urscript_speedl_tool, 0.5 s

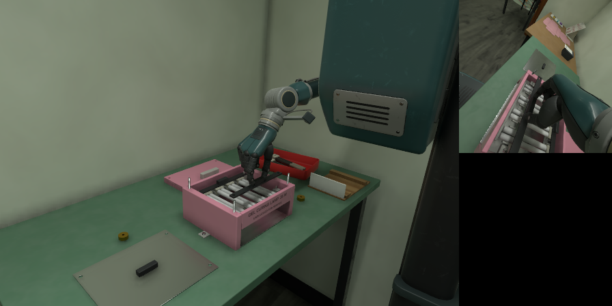R 84 377 789, 0 100 -1, -69 0 -72, 22, tips 15 18 124, 15 68 125, 7 43 65, -9 41 58, -20 38 54. Camera 1322, 1 36 93, 100 -3 0

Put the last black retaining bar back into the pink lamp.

speedl(in_tool([-0.001, 0.002, 0.016, 0.00, 0.01, 0.01]), a=5)
rq_move(236)
set_thumb([0.000, 0.000, 0.000])
set_index([0.000, 0.000, 0.000])
set_middle([0.000, 0.000, 0.000])
set_ring([0.000, 0.000, 0.000])
set_little([0.000, 0.000, 0.000])
